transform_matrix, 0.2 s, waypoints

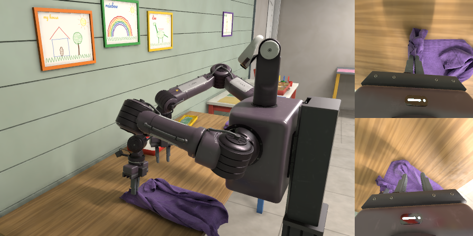R 505 -90 910, -1 0 -100, -70 -71 0, 36. L 527 87 833, 0 15 -99, 0 -99 -15, 3. Base. Camera -161 885 1486, 49 -81 -31, -86 -52 0
right matrix: 0.711 -0.703 -0.006 0.505 -0.703 -0.711 0.004 -0.090 -0.007 0.001 -1.000 0.910; gripper: 0.036
left matrix: 1.000 0.004 -0.002 0.527 0.004 -0.988 0.152 0.087 -0.001 -0.152 -0.988 0.833; gripper: 0.003
base: 0.000 0.000 0.000

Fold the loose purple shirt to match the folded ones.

right matrix: 0.712 -0.703 -0.006 0.505 -0.703 -0.712 0.004 -0.090 -0.007 0.002 -1.000 0.910
left matrix: 1.000 0.004 -0.001 0.528 0.004 -0.979 0.203 0.074 0.000 -0.203 -0.979 0.825; gripper: 0.000
